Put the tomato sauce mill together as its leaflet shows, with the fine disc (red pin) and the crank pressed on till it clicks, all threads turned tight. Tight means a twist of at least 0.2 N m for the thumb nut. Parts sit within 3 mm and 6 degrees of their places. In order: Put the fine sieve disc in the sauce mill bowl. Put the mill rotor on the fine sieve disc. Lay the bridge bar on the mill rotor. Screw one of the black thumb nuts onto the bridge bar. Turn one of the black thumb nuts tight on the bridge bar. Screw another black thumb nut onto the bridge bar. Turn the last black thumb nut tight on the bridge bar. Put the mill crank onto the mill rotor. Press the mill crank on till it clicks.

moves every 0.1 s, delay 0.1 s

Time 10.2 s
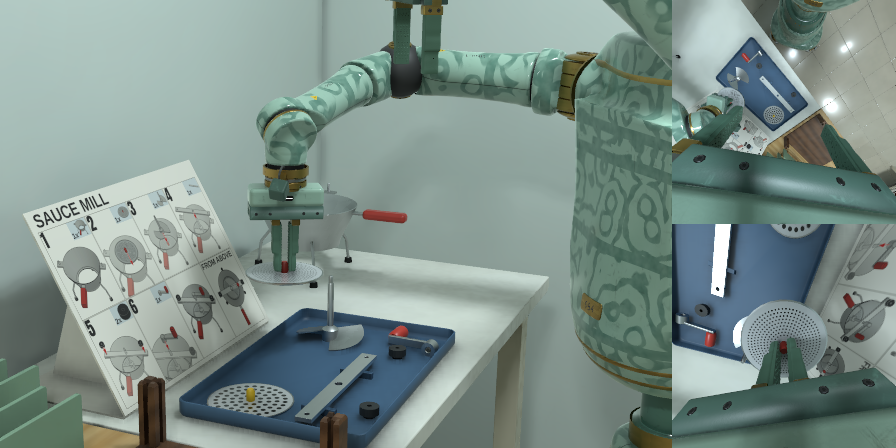C515 R479618652499600499402499483011e526549707 L524540606500600500525500403110e571501554

R496484550
R497486552
R498487552
R499488552
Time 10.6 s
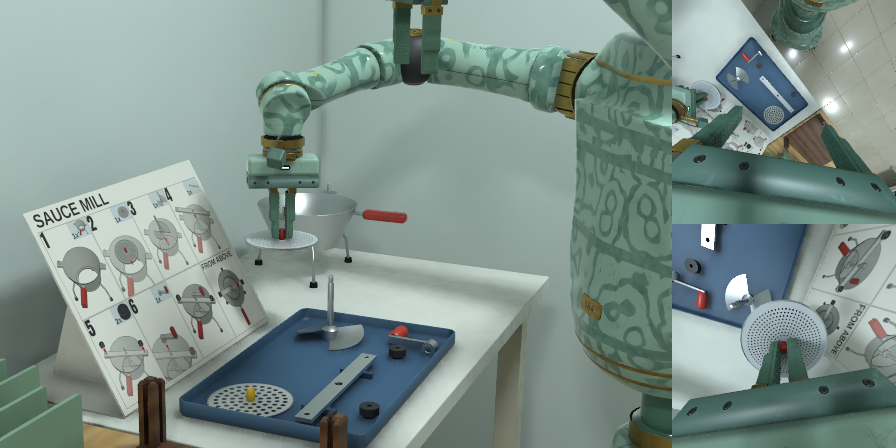C515 R477612674499600498402499483011e533546721 L524540606500600500525500403110e571501554

R500489552
R501491551501500499500
R502491552
R504492552
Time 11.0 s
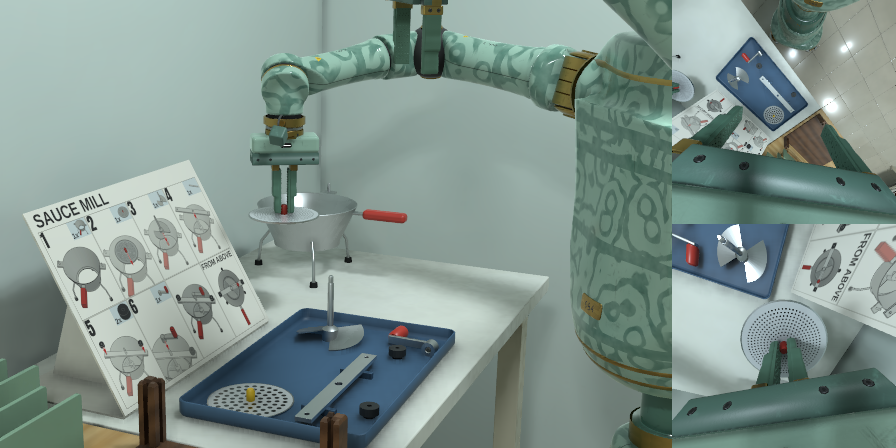C515 R477608697500600499402499482011e541545731 L524540606500600500525500403110e571501554

R504493552
R505493551
R507494551
R508495551
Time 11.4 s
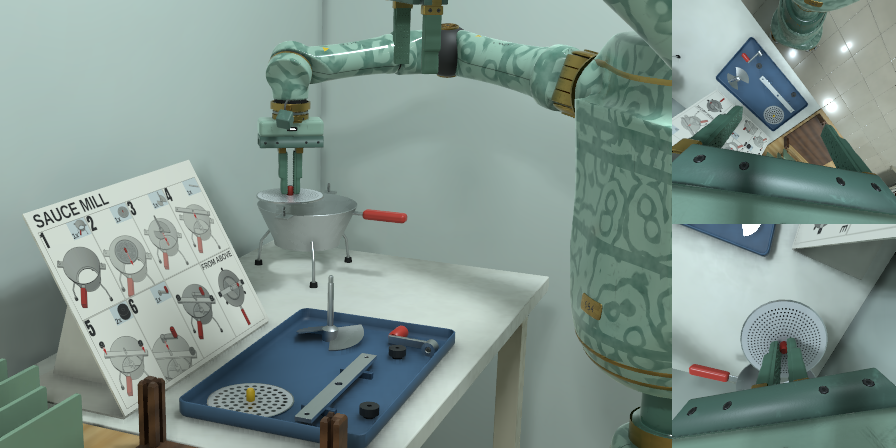C515 R478605721499600499402499482011e549546739 L524540606500600500525500403110e571501554

R508497551
R510499551
R510502549
R509506542
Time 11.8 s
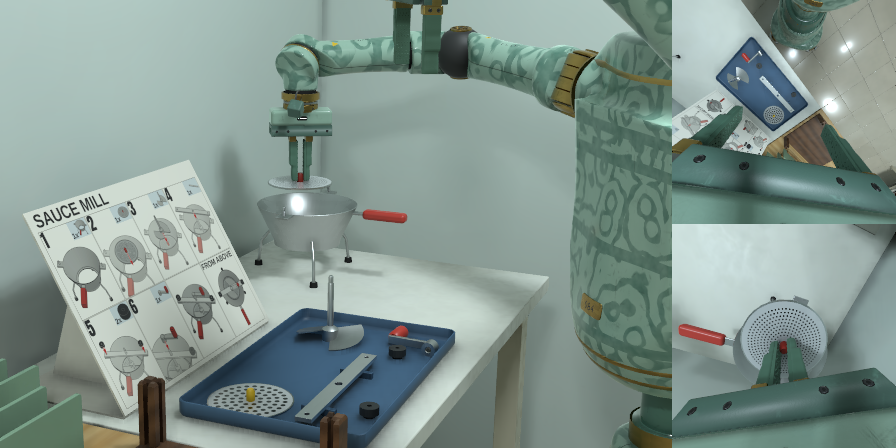C515 R482606746499600499402499483011e555547743 L524540606500600500525500403110e571501554

R508510533
R505513520
R503513509
R501510503
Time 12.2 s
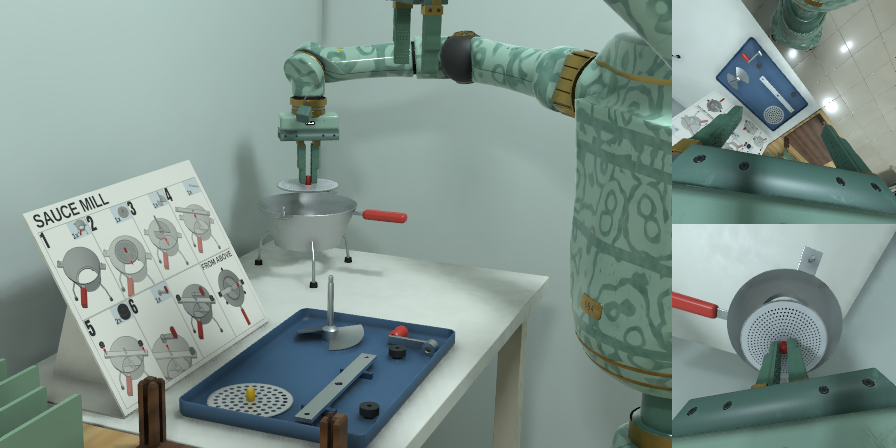C515 R484611753499600499402499482011e556549744 L524540606500600500525500403110e571501554

R501507500
R500503499
R500501499
hold
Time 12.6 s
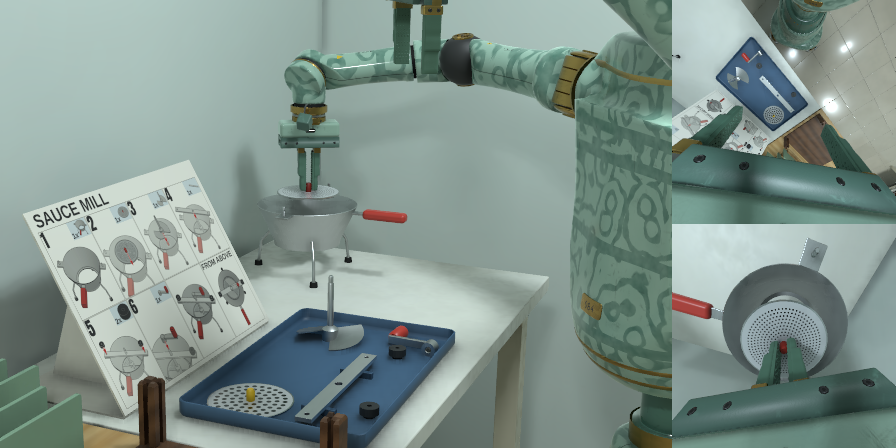C515 R484613753499600499402499483011e556550744 L524540606500600500525500403110e571501554

R501500500
hold
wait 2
R500506499
R500514498
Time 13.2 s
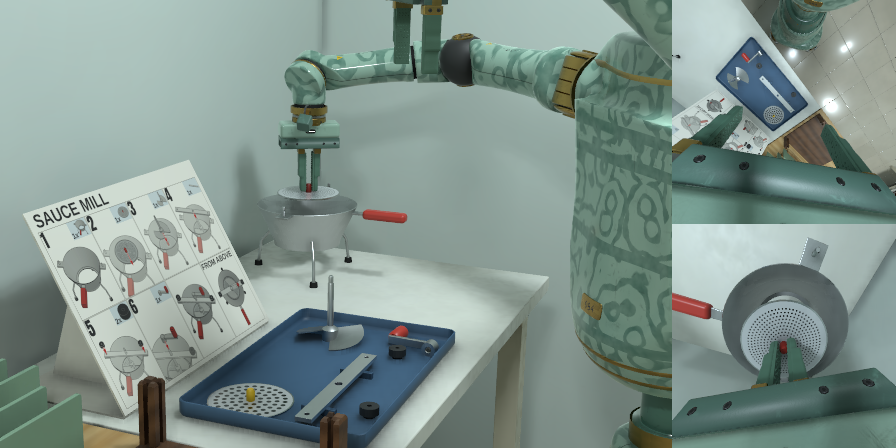C515 R484614753499600499402499483011e556551744 L524540606500600500525500403110e571501554

R499524498500501500500
R499532499e492506495
R500533500
R501530500
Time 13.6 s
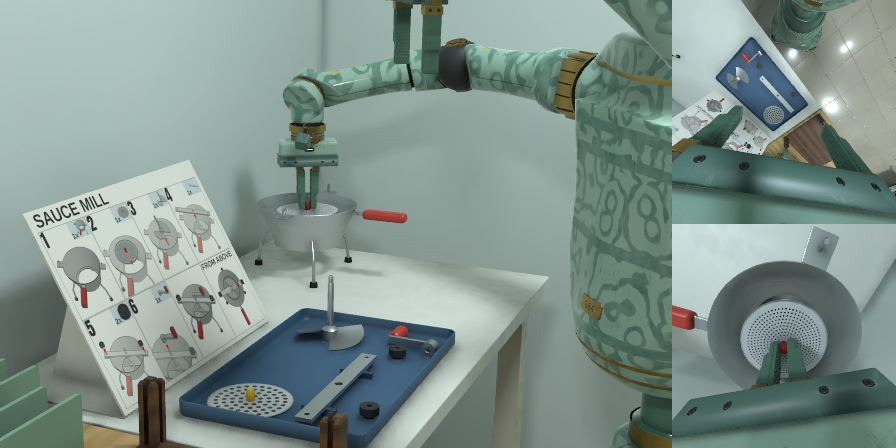C515 R483628752500600499401500483011e553554742 L524540606500600500525500403110e571500554

R501523500
R500515500
R501509500
R501505500
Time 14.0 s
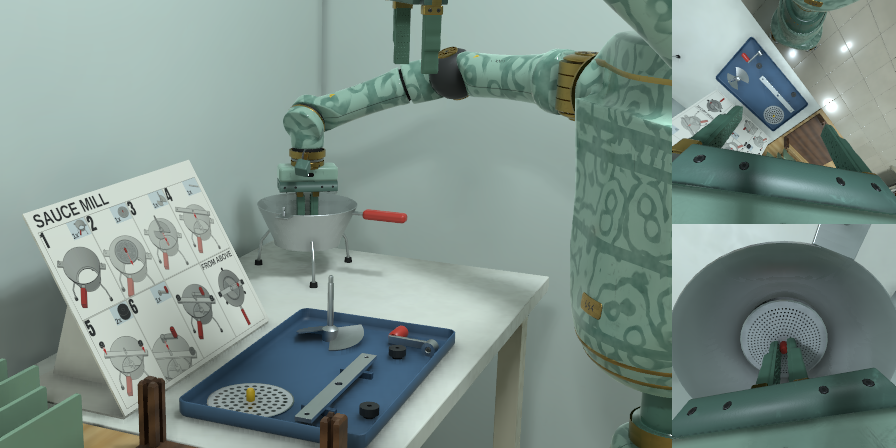C515 R483636752499600499401499484011e551557741 L524540606500600500525500403110e571500554

R501503500
R500501500
R500500500
hold
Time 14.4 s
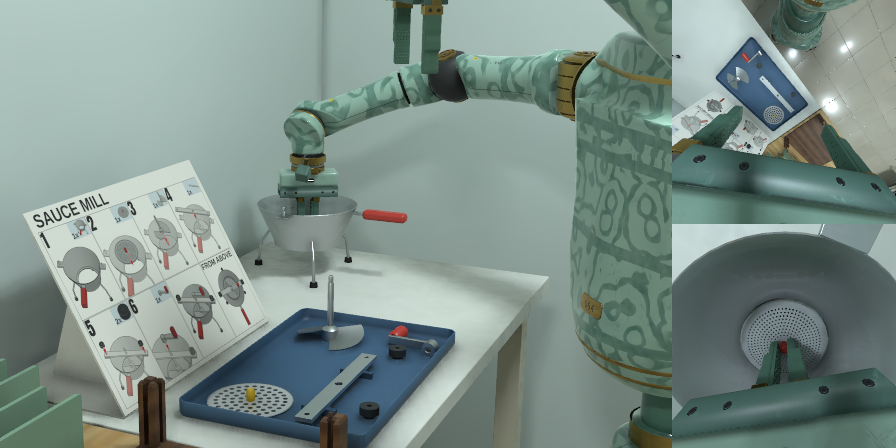C515 R483637752499600499401499484011e551557740 L524540606500600500525500403110e571500554

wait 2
R501500500500500499523
hold
R501500499500500500500
hold
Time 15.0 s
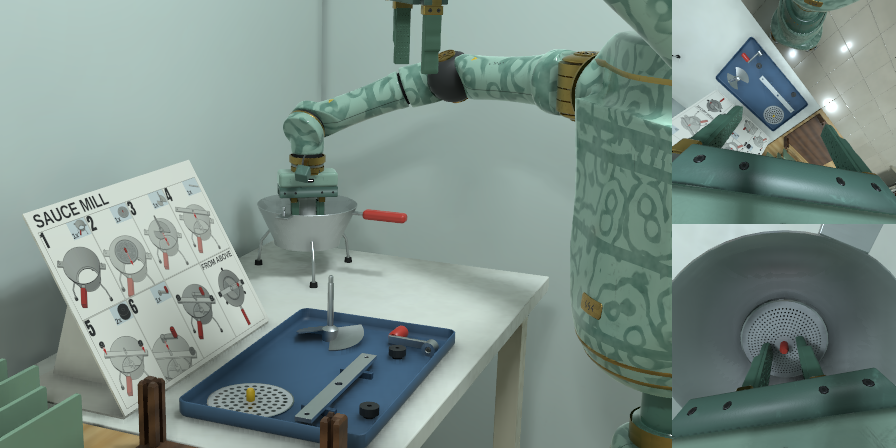C515 R483637752500600499401499484034e551557740 L524540606500600500525500403110e571500554

R500499500
hold
hold
hold
R501492500
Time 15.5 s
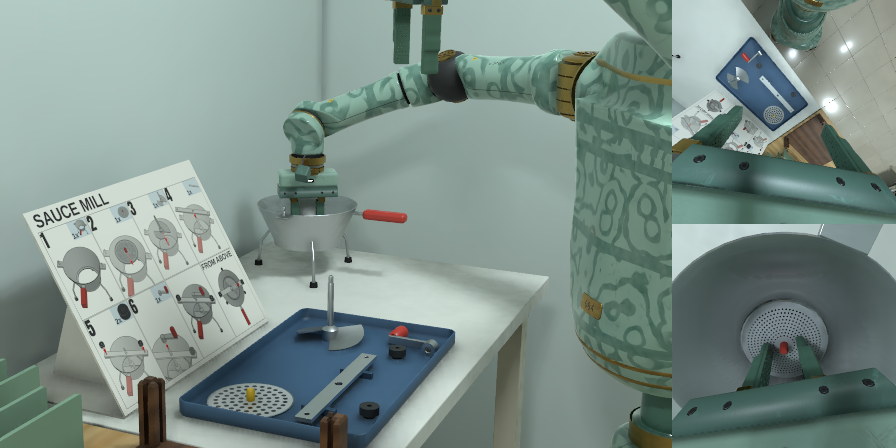C515 R483637752500600499401499484034e551557740 L524540606500600500525500403110e571500554

R501483499
R502471497
R503463492
R507462483
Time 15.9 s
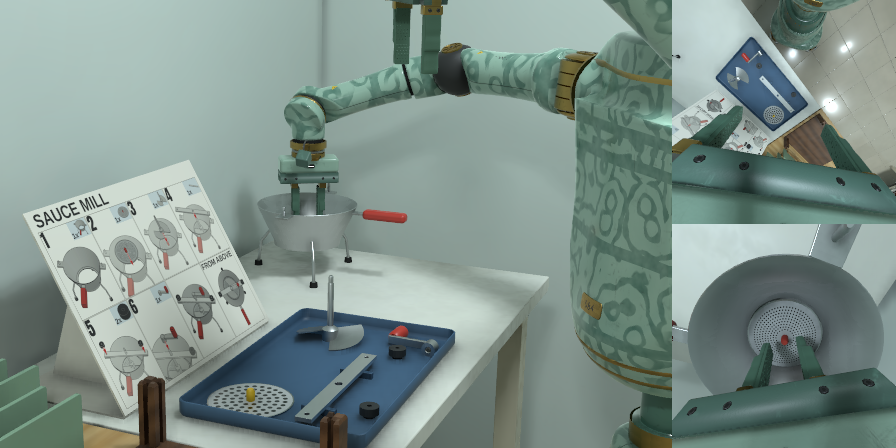C515 R484626751499600499401499484034e555553743 L524540606500600500525500403110e571500554

R511464472
R514472463
R516479456
R516486451
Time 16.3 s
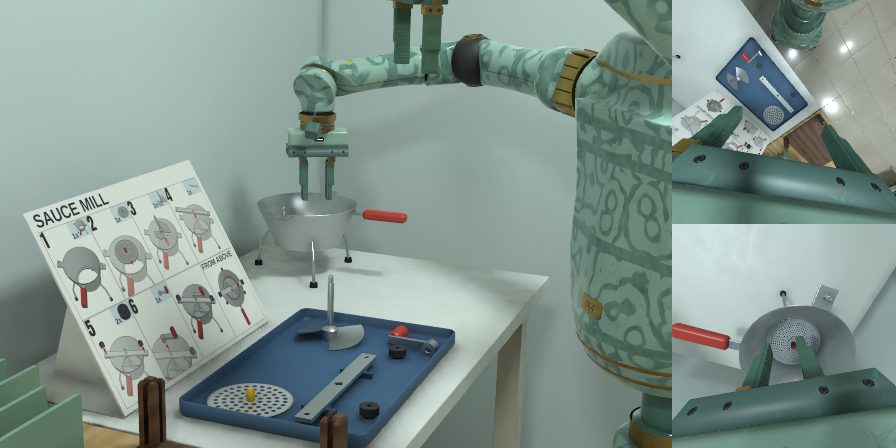C515 R491612733499600500401499483034e562551748 L524540606500600500525500403110e571500554

R515491449
R513495449
R511498448
R510501447e486493492 Le500500501
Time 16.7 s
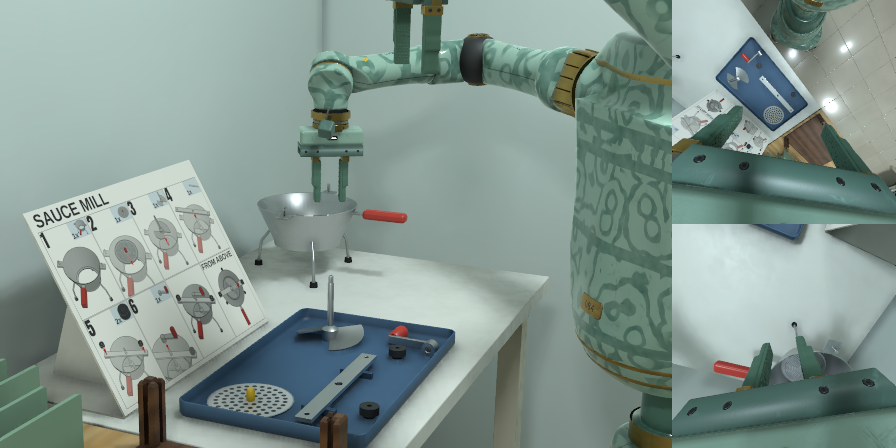C515 R496610714499600500401499483034e561550747 L524540606500600500525500403110e571500554

R508503447
R506504447
R504505446
R502505447
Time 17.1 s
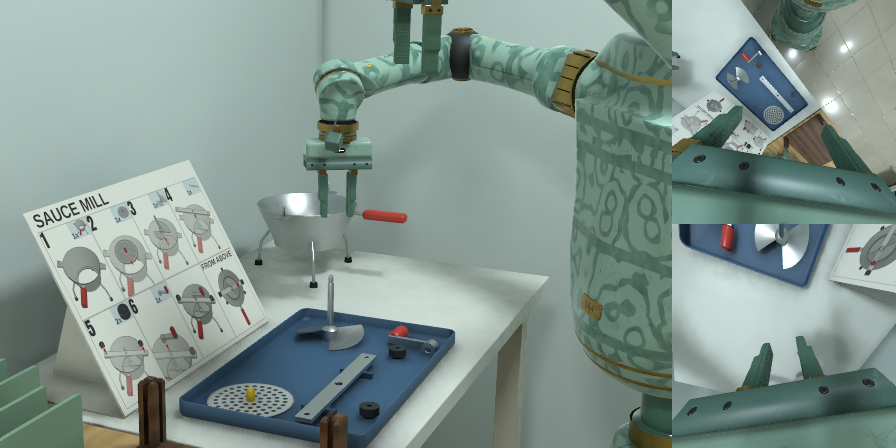C515 R499612691500600500401500484034e552547741 L524539606500600500525500403110e571500554

R500506447
R498508447
R497509448
R496511454
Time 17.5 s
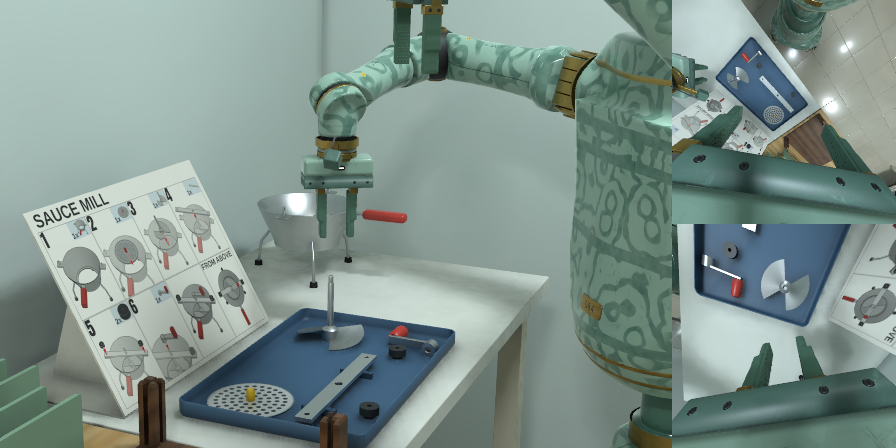C515 R499616669500600500401500484034e539547728 L524540606500600500525500403110e571500554

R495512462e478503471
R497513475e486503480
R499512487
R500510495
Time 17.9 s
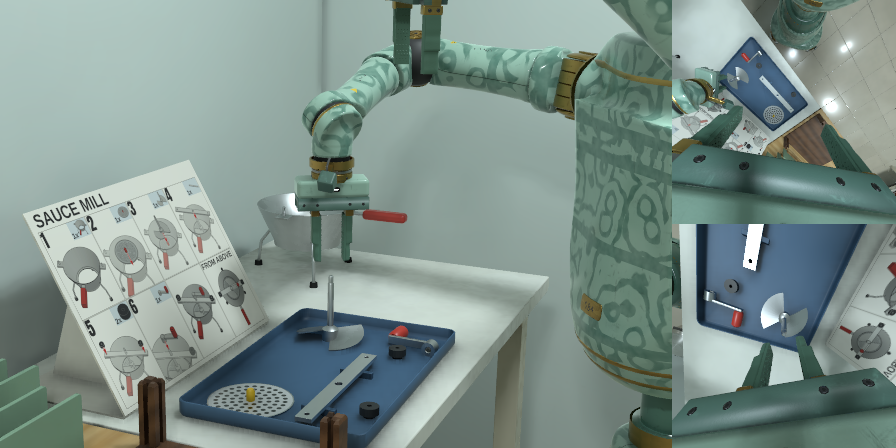C515 R497622657501600500401500484034e532548719 L524540606500600500525500403110e571500554

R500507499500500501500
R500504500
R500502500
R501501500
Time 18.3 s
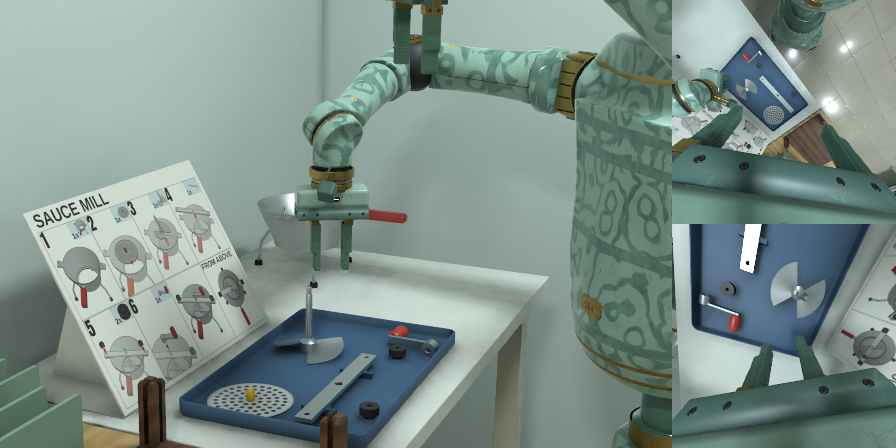C515 R497623657500600500401500484034e532549718 L524540606500600500525500403110e571500554

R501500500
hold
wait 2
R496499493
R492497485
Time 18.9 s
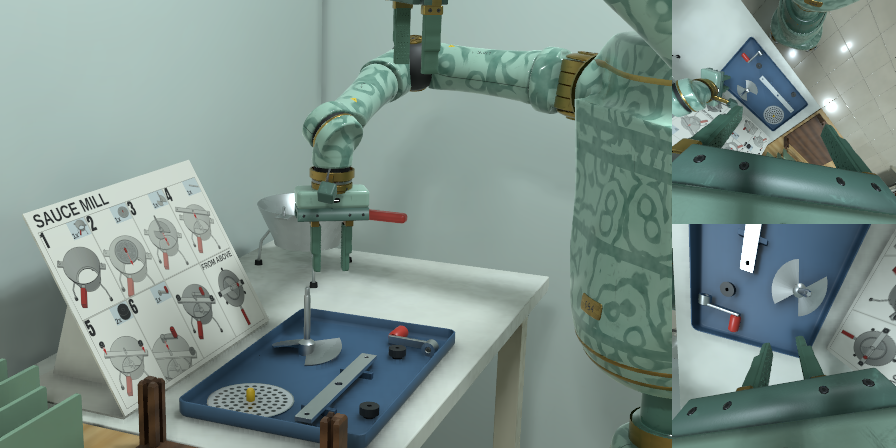C515 R497623656500600500401500484034e531549717 L524540606500600500525500403110e571500554

R487496476
R483497470
R485501472
R489505479
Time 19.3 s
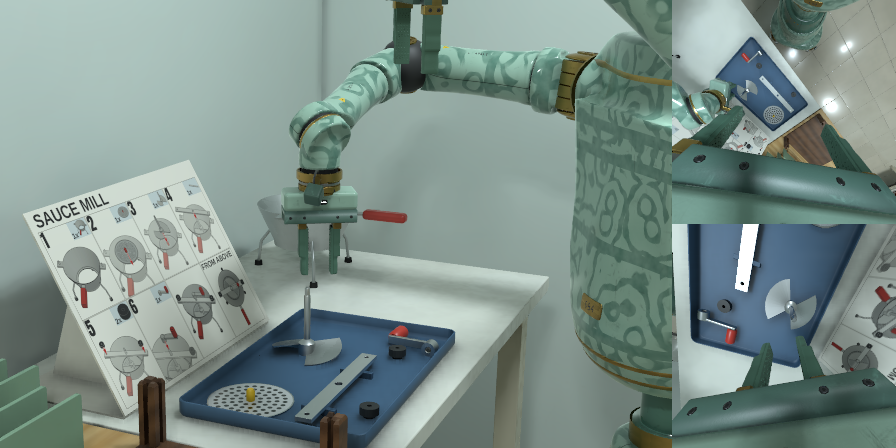C515 R490623644500600500401500484034e525550705 L524540606500600500525500403110e571500554

R494512489
R498519496
R500521500
R500518500
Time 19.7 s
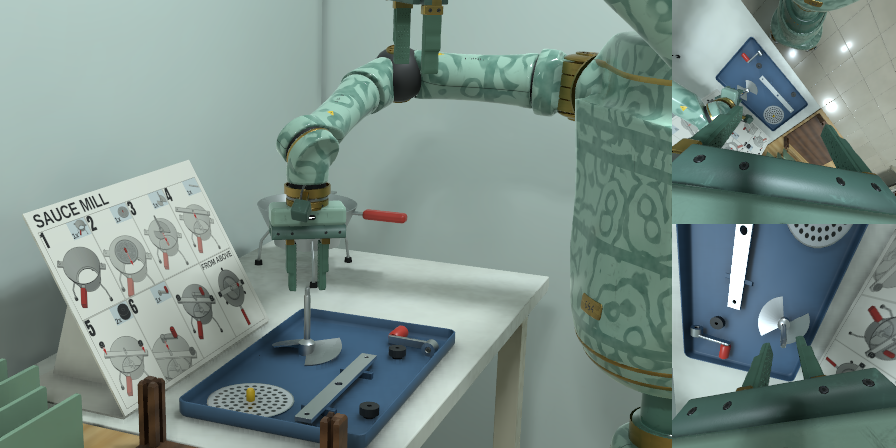C515 R489630641500600500401500484034e524554701 L524540606500600500525500403110e571500554

R501513500
R501508500
R501505500
hold
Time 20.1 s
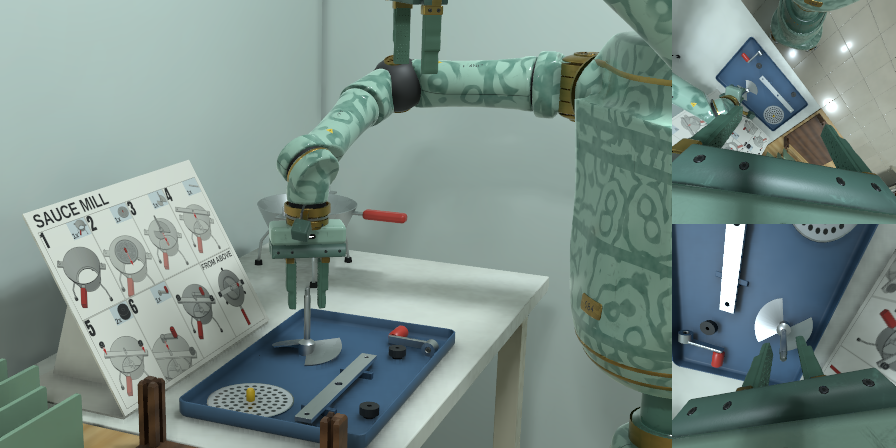C515 R489635641500600500401500484034e524557701 L524540606500600500525500403110e571500554

R500500500
R500500500500500500466
hold
hold
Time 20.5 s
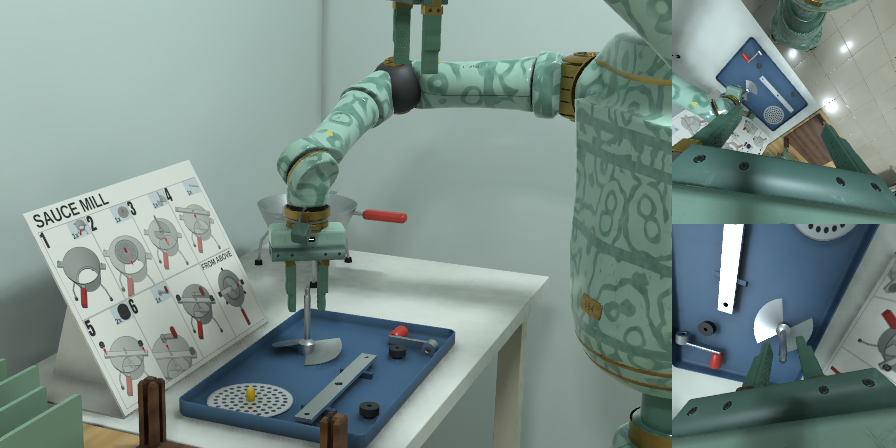C515 R489635641500600500401500484009e524557701 L524540606500600500525500403110e571500554

hold
hold
hold
R501492500
R502485502
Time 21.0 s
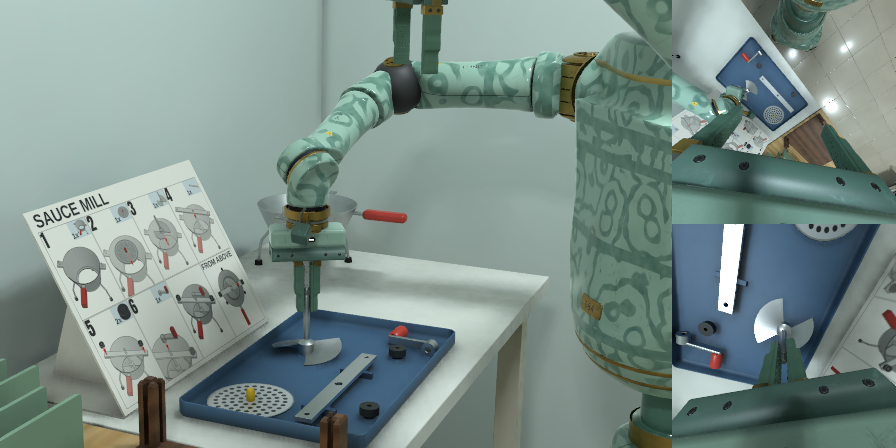C515 R489634641500600500401500484009e524556701 L524540606500600500525500403110e571500554

R506478511
R510473521500501500500
R514471531499502500500
R516473538500502499500
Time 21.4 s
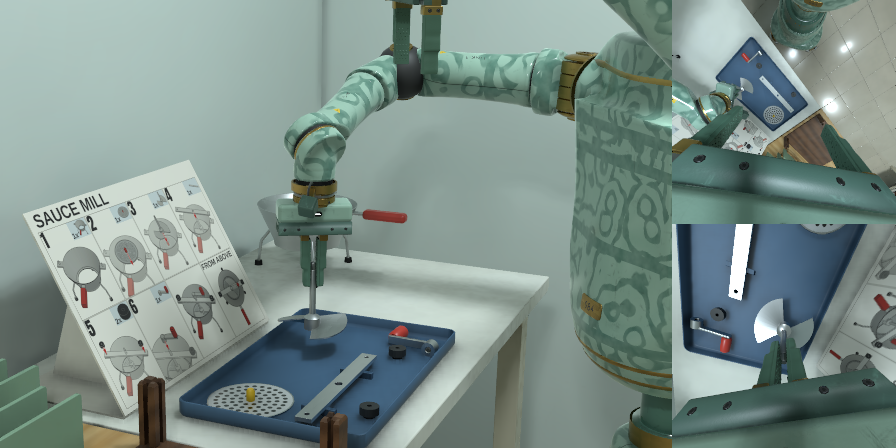C515 R493622652499600499401499485009e528550711 L524540606500600500525500403110e571500554

R516476542500503499500
R515479542500504499500
R514480545501504499500
R513480546501504499500
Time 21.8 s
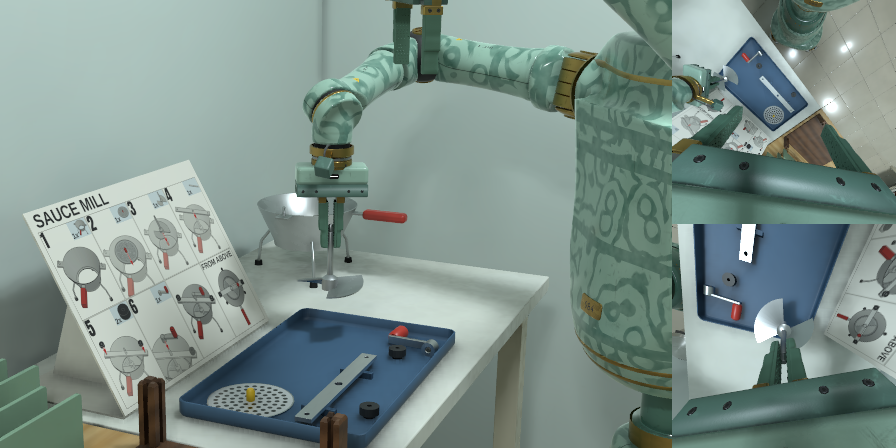C515 R498614668500600499401500490009e539546728 L524540606500600500525500403110e571500554

R510481546500504500500
R508481548500505500500
R505482548501505499500
R503483548501505499500
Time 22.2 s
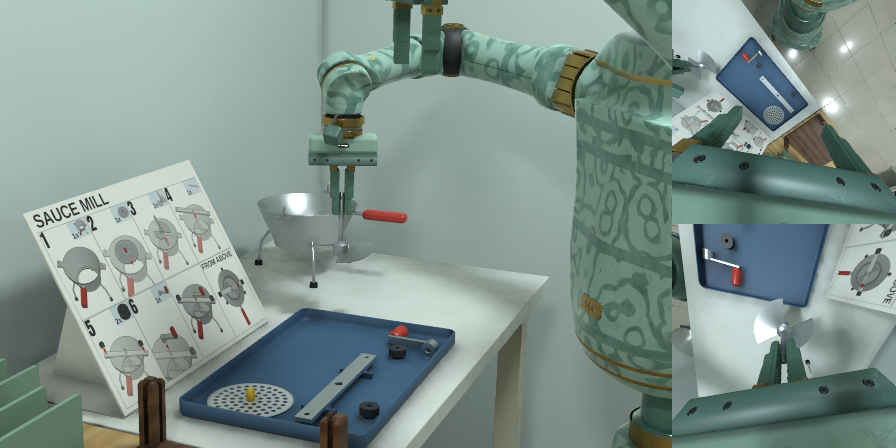C515 R501605692500600499400500498009e553546741 L524540606500600500525500403110e571500554

R500483549501505500500
R498484548501505500500
R496485548500505500500
R493485548500505500500
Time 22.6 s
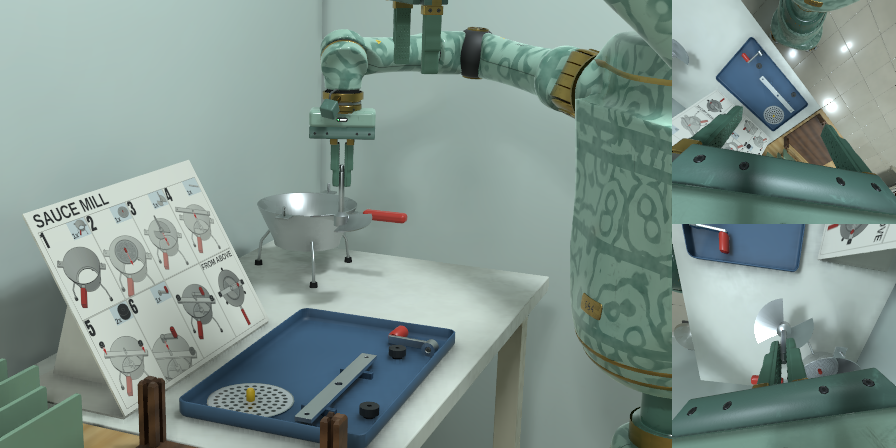C515 R500598710499600498400499504009e563548748 L524540606500600500525500403110e571500554

R490486548501505500500
R488487548501505500500
R486487548501504500500
R483489548501503500500
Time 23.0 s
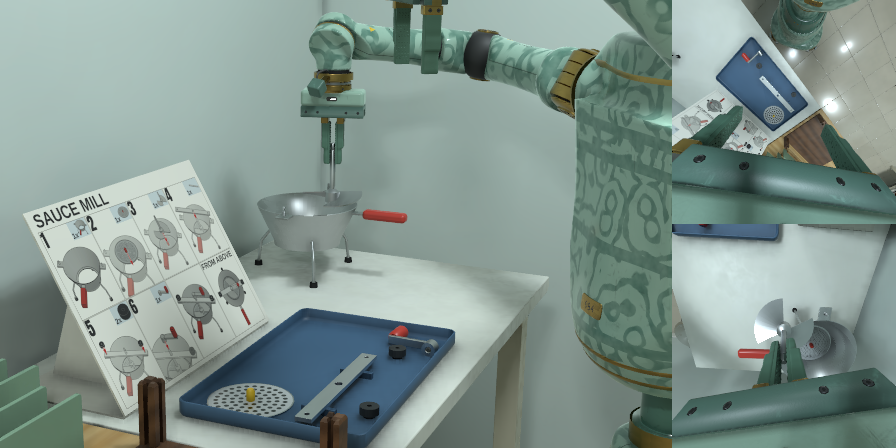C515 R494593731500600498401500511009e565548749 L524540606500600500525500403110e571500554

R481492546501503500500e488490492
R481496544501503500500e484488490
R483501536501502501500
R487506527501502501500
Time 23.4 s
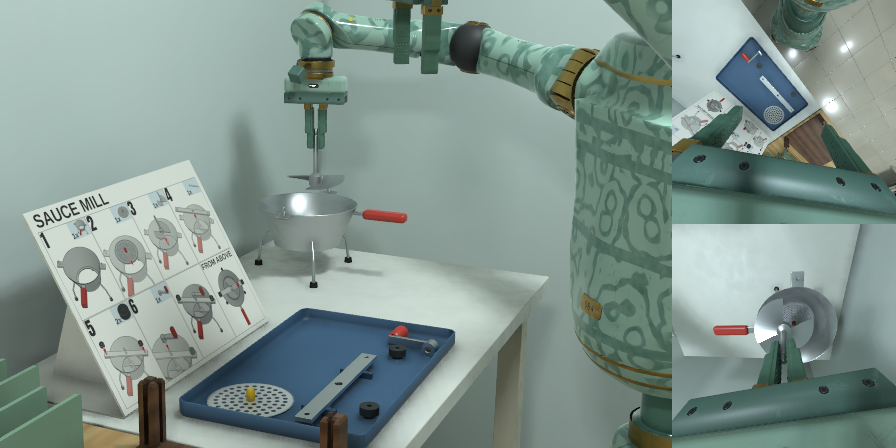C515 R486591749500600498401500515009e559544745 L524540606500600500525500403110e571501554

R492510517
R497512508
R499509502501500500500
R500505500
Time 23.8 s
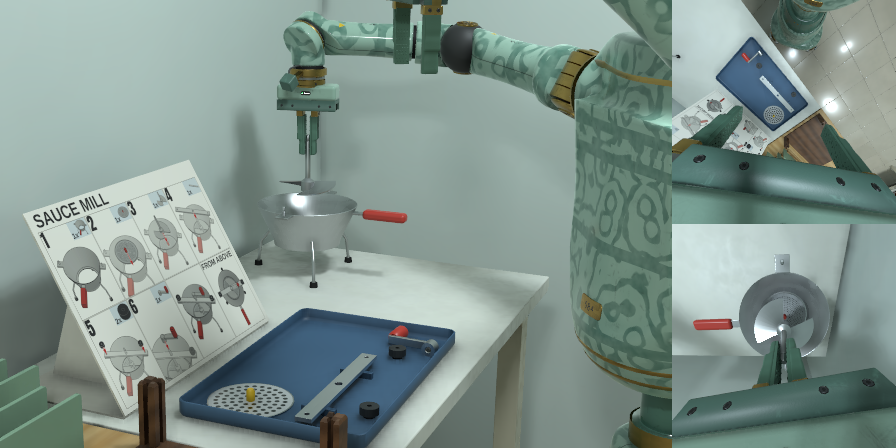C515 R483597753499600499401500516009e556545743 L524540606500600500525500403110e571501554

R501503500
R501502500
hold
hold
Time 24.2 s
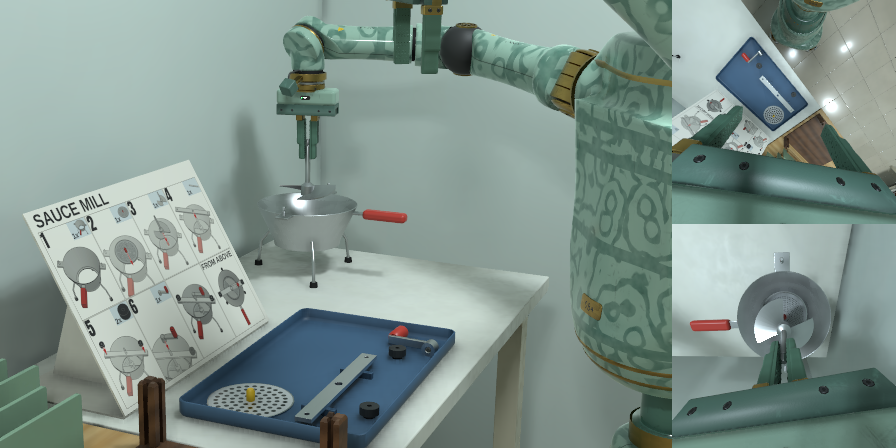C515 R483598753499600499401500516009e556545744 L524540606500600500525500403110e571501554

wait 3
R501507500
R501516500
R501526500
R501533500500501501500
